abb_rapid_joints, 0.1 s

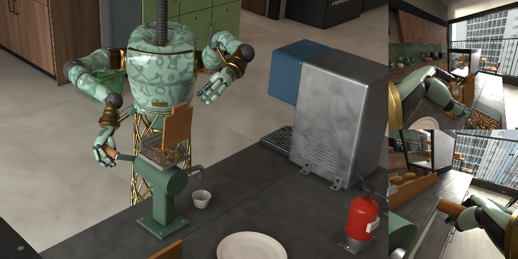R joints 102 27 72 82 54 60 -53, 575 -108 183, 40 40 -82, 71 -70 0, 0, tips 11 42 101, 17 36 103, 3 41 103. L joints 135 1 -31 44 83 -57 -18, 590 155 427, 30 -73 -61, -95 -18 -25, 74, tips 13 5 104, 17 -80 107, 4 -84 106. Torso joints 780. Camera 1957 135 1083, -87 0 -49, -2 100 3
T_ROB_R: MoveAbsJ [102.4,27.2,71.7,82.4,54.3,60.3,-53.4], vmax, fine, tool0;
T_ROB_R: g_MoveTo 0.0;
T_ROB_R: Set_thumb [10.7,41.6,100.8];
T_ROB_R: Set_index [17.2,35.6,103.0];
T_ROB_R: Set_middle [3.0,41.3,102.9];
T_ROB_L: MoveAbsJ [135.0,0.8,-31.1,44.3,83.5,-56.7,-17.5], vmax, fine, tool0;
T_ROB_L: g_MoveTo 74.2;
T_ROB_L: Set_thumb [12.8,4.7,104.4];
T_ROB_L: Set_index [17.3,-80.4,106.8];
T_ROB_L: Set_middle [3.8,-83.8,105.5];
Set_torso [779.6];

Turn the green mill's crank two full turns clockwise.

T_ROB_R: MoveAbsJ [94.8,26.2,69.0,80.6,45.0,55.7,-46.2], vmax, fine, tool0;
T_ROB_R: Set_thumb [18.8,70.4,80.0];
T_ROB_R: Set_index [14.3,14.8,88.4];
T_ROB_R: Set_middle [4.5,31.2,96.9];
T_ROB_L: MoveAbsJ [135.7,1.4,-31.2,44.8,83.4,-57.2,-17.8], vmax, fine, tool0;
T_ROB_L: g_MoveTo 75.1;
T_ROB_L: Set_thumb [12.7,5.4,104.8];
T_ROB_L: Set_index [17.5,-83.9,105.3];
T_ROB_L: Set_middle [3.9,-84.0,105.5];
Set_torso [778.3];
